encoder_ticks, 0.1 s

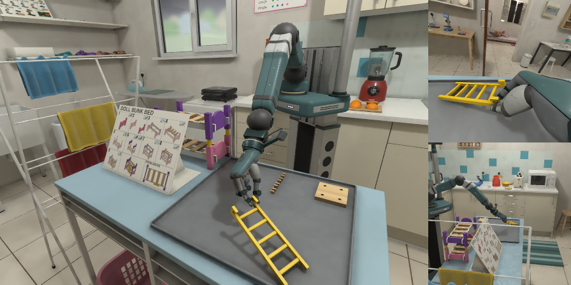R joints -41 59 80 -3 45, 587 501 91, -8 49 -87, 99 11 -3, 0, tips 16 38 125, 16 57 126, 6 44 67. Torso joints 702. Base. Camera 850 930 462, -32 -87 -37, -93 36 -4
1584,2716,2957,2012,2560,0,16,38,125,16,57,126,6,44,67,702,0,0,2048

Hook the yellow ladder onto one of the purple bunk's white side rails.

1583,2723,2954,2008,2560,0,16,43,123,17,51,125,6,44,68,727,0,0,2048
